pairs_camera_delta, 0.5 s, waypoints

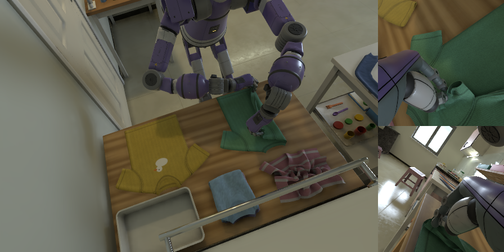R 306 -194 1043, 57 26 78, 76 -53 -38, 0, tips 14 55 118, 22 43 121, 3 60 127, -12 49 122. L 309 8 921, 46 34 82, 83 -49 -26, 0, tips 16 -47 122, 23 -57 127, 3 -51 124, -12 -48 122. Base. Camera 872, -11 -49 -86

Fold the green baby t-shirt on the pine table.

R: position x=+11 y=-3 z=+2 thumb thumb_x=+5 thumb_y=+16 thumb_z=-10 index index_x=-2 index_y=-5 index_z=-3 middle middle_x=+2 middle_y=-15 middle_z=-7 ring ring_x=+0 ring_y=+0 ring_z=+0 | L: position x=+14 y=-2 z=+2 rotation rx=+0.1 ry=+0.0 rz=+0.1 thumb thumb_x=+3 thumb_y=-24 thumb_z=-14 index index_x=-4 index_y=+22 index_z=-10 middle middle_x=+2 middle_y=+7 middle_z=-4 ring ring_x=+0 ring_y=+0 ring_z=+0 | base forward=+0 left=+0 turn_left=+0.0
